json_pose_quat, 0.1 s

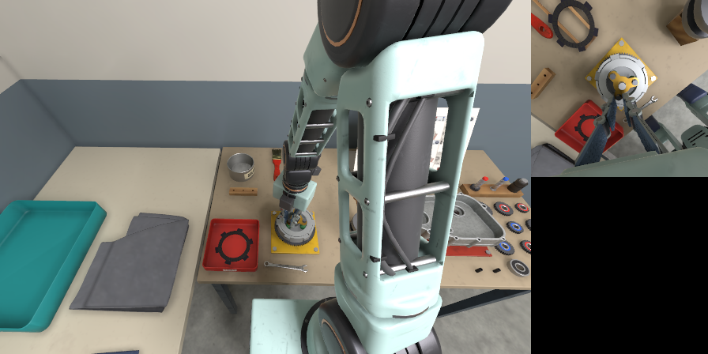R 347 71 123, 0 0 -100, -49 -87 0, 16. Base. Camera -4 137 752, 63 1 -77, 2 -100 0
{"arm": {"position": [0.347, 0.071, 0.123], "rotation": [0.000, -0.967, 0.256, -0.001], "gripper": 0.016}, "base": [0.000, 0.000, 0.000]}

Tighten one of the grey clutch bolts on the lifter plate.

{"arm": {"position": [0.345, 0.067, 0.123], "rotation": [0.000, -1.000, 0.023, -0.001]}}
